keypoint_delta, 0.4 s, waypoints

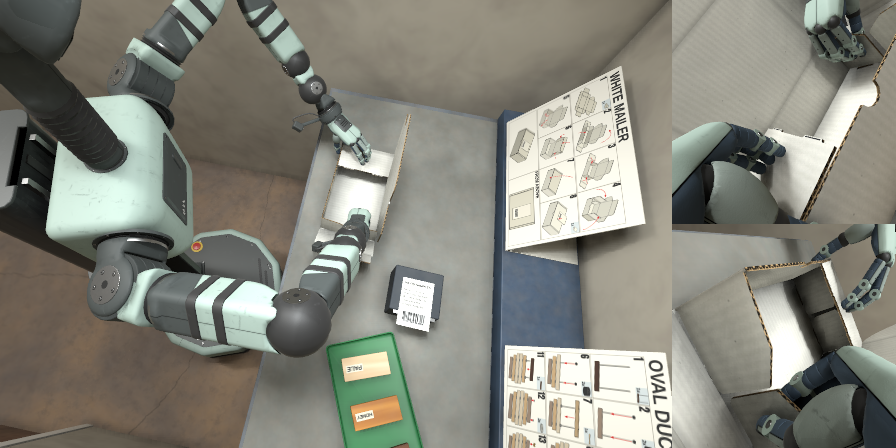R 106 895 352, 22 98 -1, 13 -2 99, 0, tips 13 31 103, 17 40 104, 4 41 105, -10 44 100. L 83 860 562, 21 97 -16, -77 26 58, 73, tips 15 -2 105, 16 -85 105, 2 -89 104, -10 -88 102. Base. Camera 1744, 5 92 38, 100 -5 0

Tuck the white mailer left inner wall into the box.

R499505501499500500499500500t501525488i498477485m500499500r500500500 L507505518494501517467504468t497515496i501492498m502499501r500498500 B500500500
